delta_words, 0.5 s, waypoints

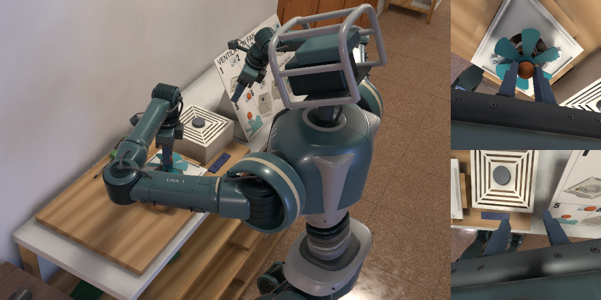R 96 1004 1504, -34 93 9, 25 0 97, 52. L -101 1079 1275, 1 100 1, 7 -1 100, 25. Base. Camera 1220, 4 63 77, 100 -6 0

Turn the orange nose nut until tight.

R right 0 L down 1 away 1 tipaway 1 cw 69 close 3 B500500500
